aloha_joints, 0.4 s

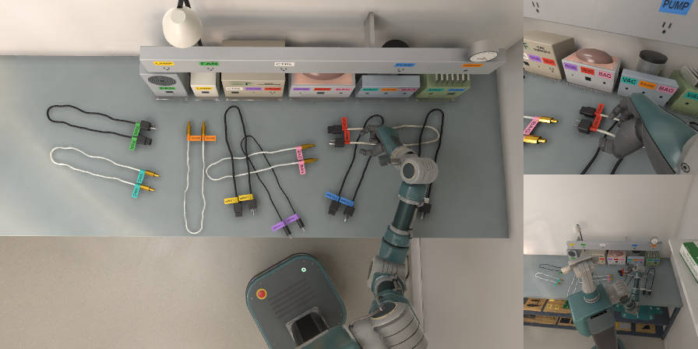R joints 3 17 43 105 40 -81 8, 462 -435 913, 27 40 -87, 84 -54 2, 24, tips 15 20 125, 15 74 126, 6 43 75, -10 40 66, -21 39 60. Torso joints 759. Base. Camera 386 -26 2125, 12 -7 -99, -49 -87 0
[0.050, 0.298, 0.759, 1.836, 0.691, -1.406, 0.133, 0.25, 0.015, 0.020, 0.125, 0.015, 0.074, 0.126, 0.006, 0.043, 0.075, -0.010, 0.040, 0.066, -0.021, 0.039, 0.060, 0.759, 0.000, 0.000, 0.000]

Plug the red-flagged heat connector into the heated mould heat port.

[0.064, 0.298, 0.741, 1.815, 0.654, -1.392, 0.154, 0.25, 0.015, 0.020, 0.125, 0.015, 0.074, 0.126, 0.006, 0.044, 0.075, -0.010, 0.040, 0.066, -0.021, 0.039, 0.060, 0.759, 0.000, 0.000, 0.000]
